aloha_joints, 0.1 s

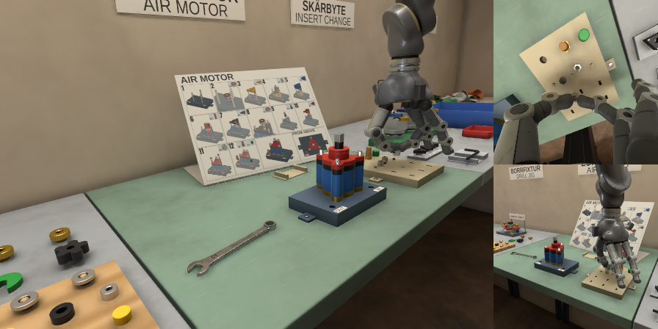R joints 32 52 -1 109 -3 22 81, 479 -269 59, 0 0 -100, -51 -86 0, 5, tips 0 -16 158, 30 105 171, 0 12 160, -30 105 171. Torso joints 938. Base. Camera 160 424 250, 76 -58 -28, -62 -78 -7
[0.557, 0.900, -0.015, 1.900, -0.061, 0.389, 1.409, 0.04, 0.000, -0.016, 0.158, 0.030, 0.105, 0.171, 0.000, 0.012, 0.160, -0.030, 0.105, 0.171, 0.938, 0.000, 0.000, 0.000]

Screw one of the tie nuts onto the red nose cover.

[0.486, 0.840, 0.010, 1.927, -0.122, 0.427, 1.333, 0.00, 0.000, -0.007, 0.153, 0.030, 0.100, 0.173, 0.000, -0.001, 0.152, -0.030, 0.101, 0.173, 0.938, 0.000, 0.000, 0.000]
